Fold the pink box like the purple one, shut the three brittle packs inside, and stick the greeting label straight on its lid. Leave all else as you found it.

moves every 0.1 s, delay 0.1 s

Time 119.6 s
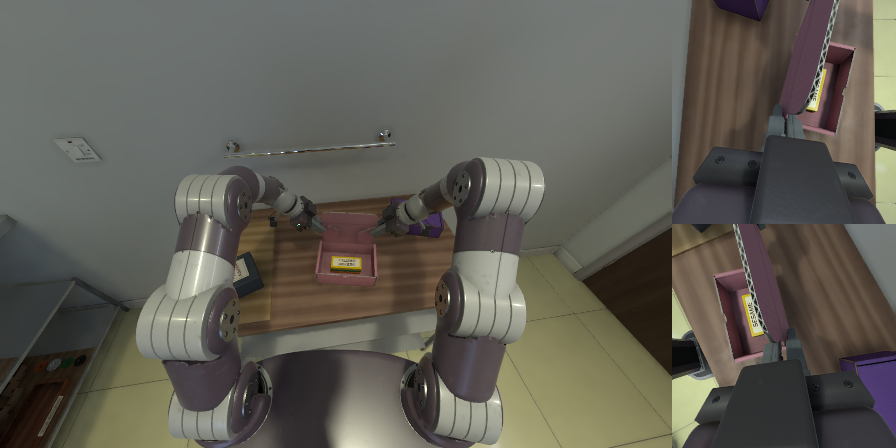C548 R531648370445581520518488598008e556552310 L489647375557581511501513401006e454559312 E500548

R499500494
L500499498499499499508
hold
hold
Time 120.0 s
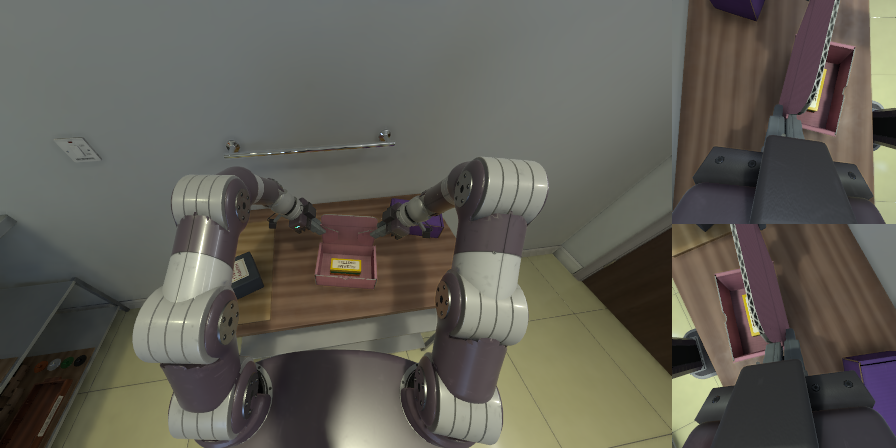C548 R531648369445581519517488598007e556551309 L489647374558581511502512401006e454559312 E500548

L500499499500499500500
hold
hold
R501499498501501500540 L498499497500500500540
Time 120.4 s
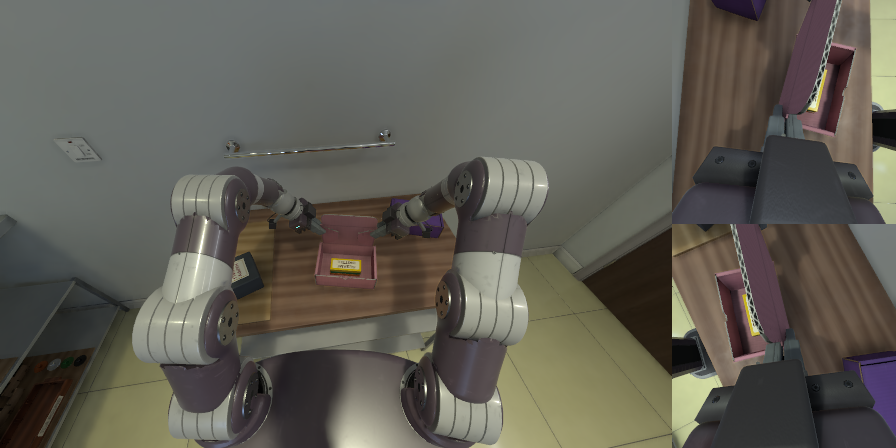C548 R531648369445581519517488598007e556551309 L489647374557581512502513401006e454559312 E500548

R503499497501501500540 L496499496500500500540
R504499496500501500540 L495499496500500500540
R507499495500501500540 L492499496500500500513
R519498493500500500532 L481498496
